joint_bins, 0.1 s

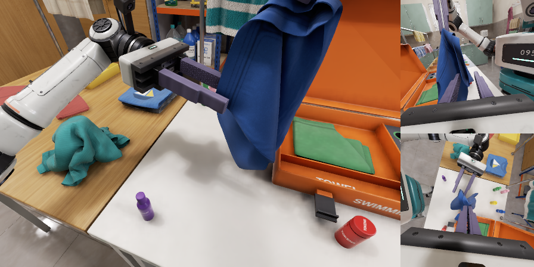R joints 141 36 -90 81 -51 105 -13, 408 -148 1162, 20 24 -95, 93 -36 11, 3. L joints 76 17 -55 71 143 -87 114, 406 -72 1026, -59 -79 -18, -80 60 0, 42. Torso joints 202. Base. Head -5 42. Camera 153 -7 1177, 74 -7 -67, -9 -100 0

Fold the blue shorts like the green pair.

128 128 128 128 128 128 128 0 128 128 128 128 128 128 128 84 128 128 128 128 128 128
